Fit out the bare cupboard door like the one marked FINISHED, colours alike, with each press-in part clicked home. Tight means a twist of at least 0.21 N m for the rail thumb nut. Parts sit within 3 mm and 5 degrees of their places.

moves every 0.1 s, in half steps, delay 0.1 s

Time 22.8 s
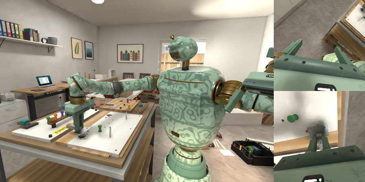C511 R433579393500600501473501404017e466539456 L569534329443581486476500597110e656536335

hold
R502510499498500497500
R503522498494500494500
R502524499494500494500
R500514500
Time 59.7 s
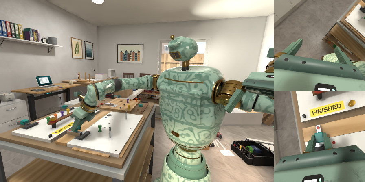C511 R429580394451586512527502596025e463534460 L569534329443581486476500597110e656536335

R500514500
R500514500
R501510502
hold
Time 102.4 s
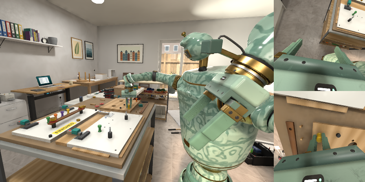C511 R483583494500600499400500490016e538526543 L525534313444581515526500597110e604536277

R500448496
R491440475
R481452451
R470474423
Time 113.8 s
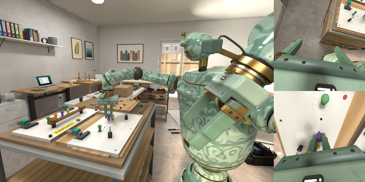C511 R460578426501600497401501490016e498517490 L525534313444581515526500597110e604536277

R502516503
R503516501
R503512501
R501510502
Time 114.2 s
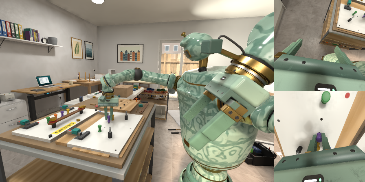C511 R460581427501600497401501490016e498519490 L525534313444581515526500597110e604536277

R501510502
R500506500
hold
hold
R501514502e499502498
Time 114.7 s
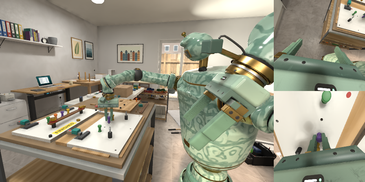C511 R460582427501600497401501490016e498520490 L525534313444581515526500597110e604536277

R501526502e499506498
R501530502
R501534502
R501530502
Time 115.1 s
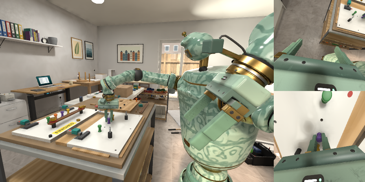C511 R460584427501600497400500490016e498520490 L526534313443581515526500597110e605536277

hold
hold
hold
R501512502
R501498502
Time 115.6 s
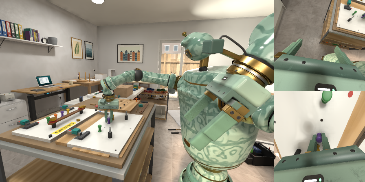C511 R460584427500600497401500490017e498520490 L526534313443581515526500597110e605536277

R501496502
hold
hold
hold
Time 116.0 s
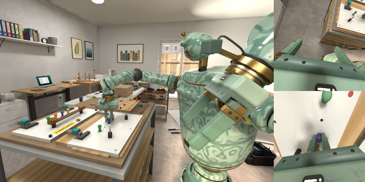C511 R460584427501600497401501490016e498520490 L525534313444581515526500597110e604536277

R501496502500500500513
hold
hold
hold
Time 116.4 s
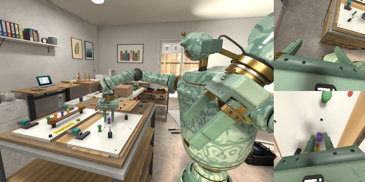C511 R460584427501600497401501490029e498520490 L525534313444581515526500597110e604536277

R502496499
R502474499
R502450503
R504444523
R509454548
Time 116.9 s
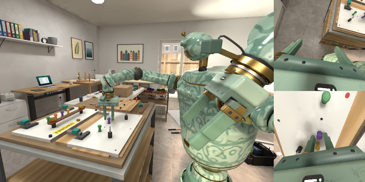C511 R460579427501600497401501490029e499517491 L525534313444581515526500597110e604536277

R514474577
R516492597
R519504605
R519508605502500499500
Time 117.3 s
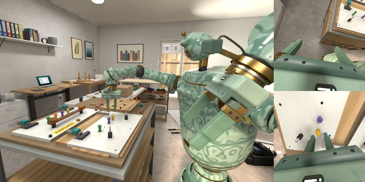C511 R462573441501600497401500490029e504514504 L525534313444581515526500597110e604536277

R520508604
R519508605
R518508607
R520508606
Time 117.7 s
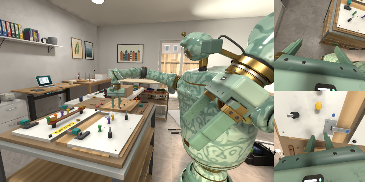C511 R465574463500600497400500490029e513517521 L525534313444581516526500597110e605536277

R520508604
R519508605
R518508603
R518508603
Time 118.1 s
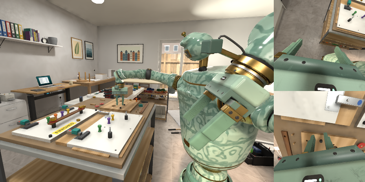C511 R468576486500600498400500490029e525522534 L525534313444581515526500597110e605536277

R519510605
R519510602
R516508583
R510508561
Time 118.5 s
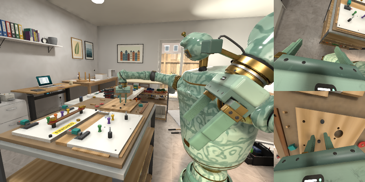C511 R471578508500600498400499490029e537526542 L525534313444581515526500597110e605536277

R506506534
R503502512
hold
hold
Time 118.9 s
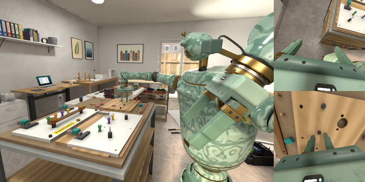C511 R472579516500600498400499490029e541527545 L525534313444581515526500597110e605536277

hold
R501512497
R500522496
R501528497
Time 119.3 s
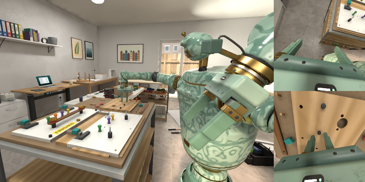C511 R472580516500600499400499490029e541527545 L525534313444581515526500597110e604536277

R500526500
R500518500
R500510500
hold
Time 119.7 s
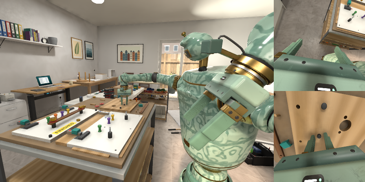C511 R472585516500600499400500490029e540529544 L525534313444581515526500597110e604536277

hold
R503500501500500500471
hold
hold
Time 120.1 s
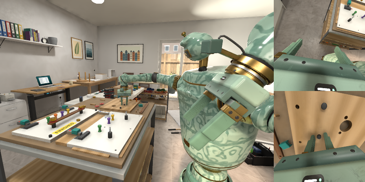C511 R472586516500600499400499490028e541529544 L525534313444581515526500597110e604536277

R500498500
hold
hold
hold
R502474499
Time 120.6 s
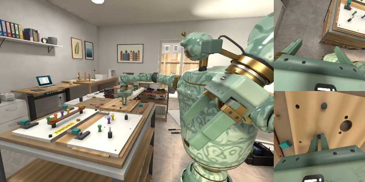C511 R472585516500600499400500490011e541529544 L525534313444581515526500597110e604536277

R502450496e500484500
R511444480500496500500e503480501
R522452458500492500500
R536472433500490500500
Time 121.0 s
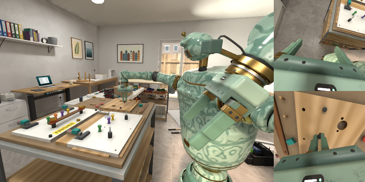C511 R474576513499600499401499488011e541526545 L525534313444581515526500597110e604536277

R544490417500490500500
R548500408500490500500
R549504405499488498500
R549506405499488498500
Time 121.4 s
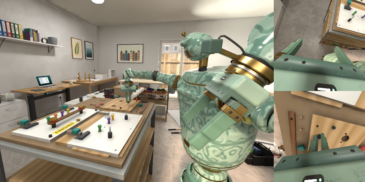C511 R483574496499600499402499481011e540525544 L525534313444581515526500597110e604536277

R550506407499488498500e469482483
R549506405497488499500
R549506405497488499500
R549508405499490498500
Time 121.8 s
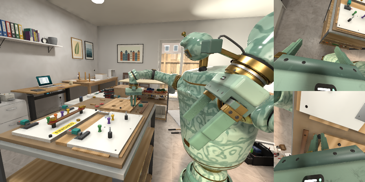C511 R494576477500600499404499473011e534522540 L525534313444581515526500597110e604536277

R547512409499490498500
R539518427499490498500
R527520450497492499500
R515514473
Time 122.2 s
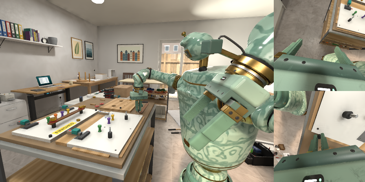C511 R503579460501600499406501466011e523519532 L525534313444581515526500597110e605536277

hold
hold
hold
R500508500
R500516500
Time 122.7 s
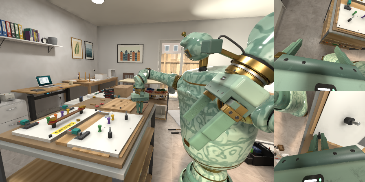C511 R504580458501600498406500465011e521519530 L525534313444581515526500597110e605536277

R500516500
R501512502
R501512502
R500510500
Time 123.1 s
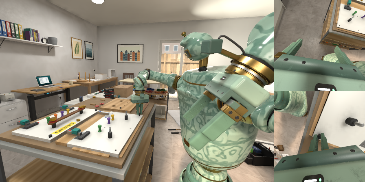C511 R504583458501600498406500465011e520521530 L525534313444581515526500597110e605536277

R500506500
R500502500
hold
hold
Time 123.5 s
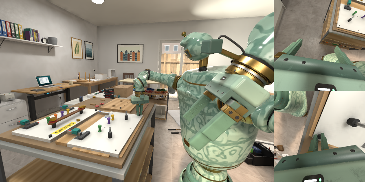C511 R504585458501600498406500465011e520522530 L525534313444581515526500597110e605536277

R500510500
R500518500
R500522500
R500528500
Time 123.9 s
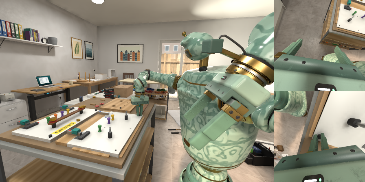C511 R504585458500600498406500465011e520522530 L526534313443581515526500597110e605536277

R501528502
R500526500
hold
hold
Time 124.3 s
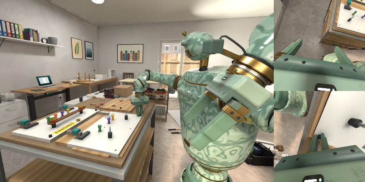C511 R504586458501600498406500465012e520523530 L526534313444581515526500597110e605536277

R500510500
R500498500
R500496500
R500494500
hold
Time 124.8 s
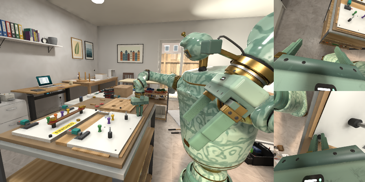C511 R504586458501600498406500465012e520523530 L525534313444581515526500597110e604536277

hold
R500496500500500500513
hold
hold
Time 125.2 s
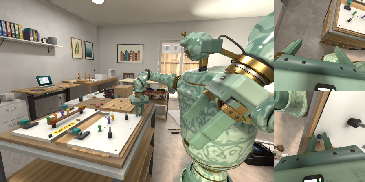C511 R504585458501600498406500465025e520523530 L525534313444581515526500597110e605536277

hold
R501496502
R503478505500504500500
R505460516500508500500
R511460542500514500500
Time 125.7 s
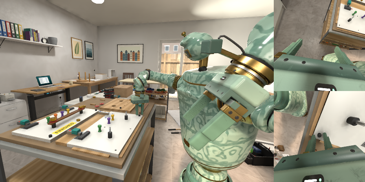C511 R504582459501600498406500467025e521522530 L525534313444581515526500597110e605536277

R519472572500520500503
R523488593500524500500
R526500601500526500500
R527506602502526499500
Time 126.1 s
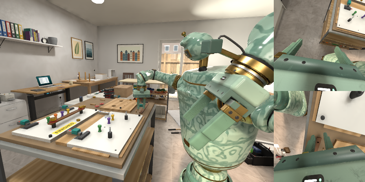C511 R507577474500600498402500481028e534522541 L525534313444581515526500597110e605536277

R528506604502526499505
R525506603502526499500
R525506603502526499500e609550518
R525506603502526499500e604548512
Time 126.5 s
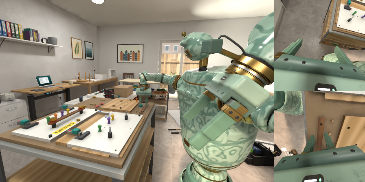C511 R512578496500600498400500500033e558531550 L525534313444581516526500597110e605536277

R525506603502526499500e596546502
R525508603502526499500e585538495
R525512599502524499500e573536490
R519518581503520501500
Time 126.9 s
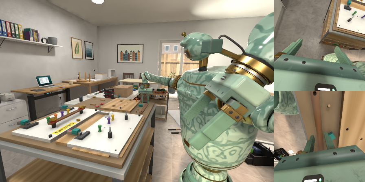C511 R517580518499600498402500518033e578541551 L525534313444581515526500597110e604536277

R514522557503516501500
R508516530
hold
R501500502502500499500
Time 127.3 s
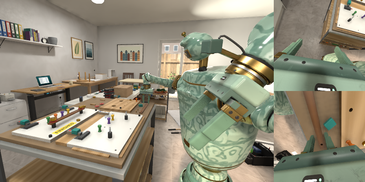C511 R519583528499600499404499527033e587545550 L525534313444581515526500597110e604536277

hold
R501502502
R501510502
R502520503
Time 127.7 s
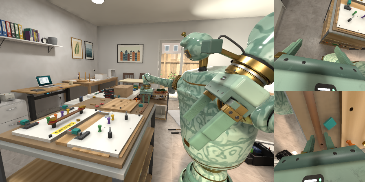C511 R519583528499600500404499527033e587545550 L525534313444581515526500597110e604536277

R502524503
R503524501
R503518501
R500510500
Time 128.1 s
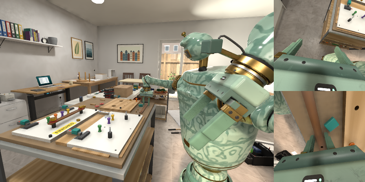C511 R519588529499600500404499527033e588547549 L525534313444581515526500597110e604536277

R500504500
hold
hold
R500498500500500500467
hold
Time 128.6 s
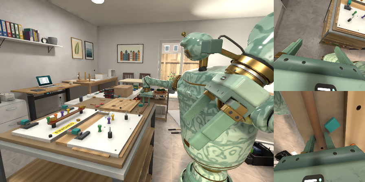C511 R519589529499600500404499527033e589547549 L525534313444581515526500597110e604536277

hold
hold
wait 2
R500470500e495492503
R501438497e488476507
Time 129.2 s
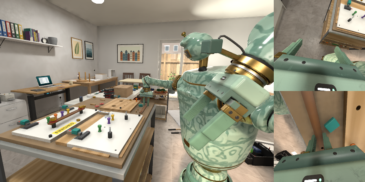C511 R519589529500600500404500527023e589547549 L525534313444581515526500597110e604536277

R496414486e474464510
R488408470e460446514 Le502498499
R476424442e439440514 Le502498499
R466452416
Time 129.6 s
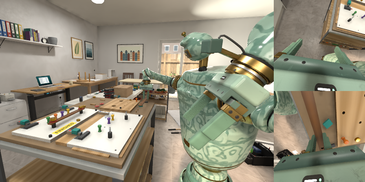C511 R517571524499600500404499527023e584540551 L525534313444581515526500597110e604536277

R457474400
R455490397
R455498394
R455498394
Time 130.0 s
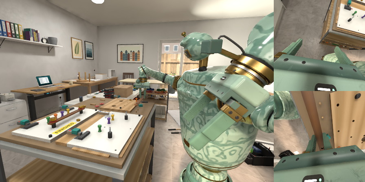C511 R509567503500600500404500527023e564531551 L525534313444581515526500597110e604536277

R455498394
R454498392e387468456
R454498392
R455496397
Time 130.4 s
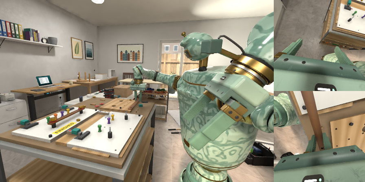C511 R500567481501600499404501527023e540526544 L525534313444581515526500597110e604536277

R456498396
R455498394
R454498395
R454498395
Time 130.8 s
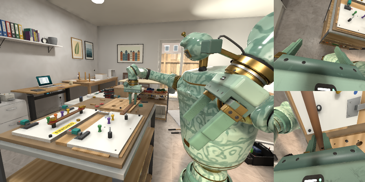C511 R491567459501600499404502527023e520520529 L525534313444581515526500597110e604536277

R455500394
R457504400
R464512417
R473518442
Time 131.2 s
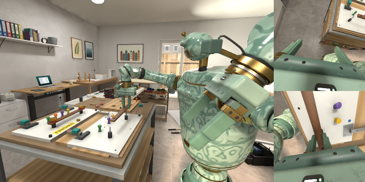C511 R483567437502600498404502526023e506518510 L525534313444581515526500597110e604536277

R485512470
hold
hold
R501500502
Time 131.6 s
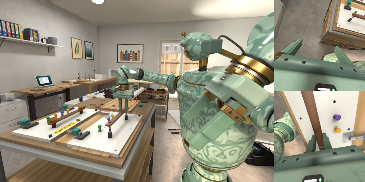C511 R481569431502600498404502527023e502519502 L525534313444581515526500597110e604536277

hold
R500508500
R500514500
R500516500
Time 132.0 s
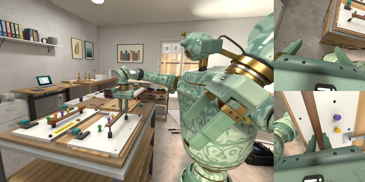C511 R481571431502600498404502527023e502520502 L525534313444581515526500597110e604536277

R501512502
R501510502
R503510501
R500506500
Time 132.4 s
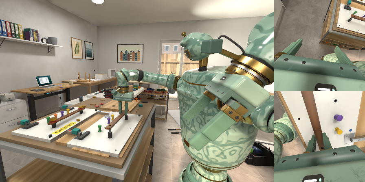C511 R481573431502600498404502527023e502522503 L525534313444581515526500597110e604536277

R500502500
hold
hold
R502512499
R502522499
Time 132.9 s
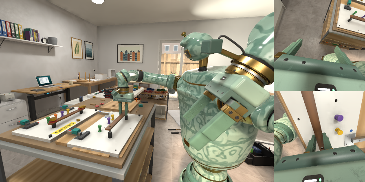C511 R480574431501600498404502527023e502522503 L525534313444581515526500597110e604536277

R500524500
R500516500
R500512500
R502508499
